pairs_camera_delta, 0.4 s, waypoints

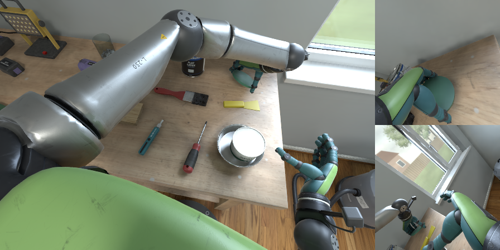R 305 47 466, -29 -80 52, 96 -22 19, 96, tips 15 -25 115, 21 119 116, 4 119 118, -12 120 113, -28 114 95. L 231 -185 704, -15 49 86, 38 83 -40, 96, tips 15 13 122, 21 -104 125, 4 -99 125, -12 -97 121, -28 -98 106. Camera 1434, 0 -50 -87

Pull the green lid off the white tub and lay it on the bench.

R: position x=+0 y=+0 z=+0 rotation rx=-0.1 ry=+0.1 rz=+0.2 thumb thumb_x=+0 thumb_y=-1 thumb_z=+0 index index_x=+0 index_y=+0 index_z=+0 middle middle_x=+0 middle_y=-1 middle_z=+0 ring ring_x=+0 ring_y=+0 ring_z=+0 little little_x=+0 little_y=+2 little_z=-2 | L: position x=+1 y=+11 z=+19 rotation rx=+0.3 ry=+0.3 rz=-0.1 grip=-12 thumb thumb_x=+0 thumb_y=-9 thumb_z=+3 index index_x=-2 index_y=+4 index_z=+1 middle middle_x=+1 middle_y=+0 middle_z=+1 ring ring_x=+0 ring_y=+1 ring_z=+0 little little_x=+0 little_y=+0 little_z=+0
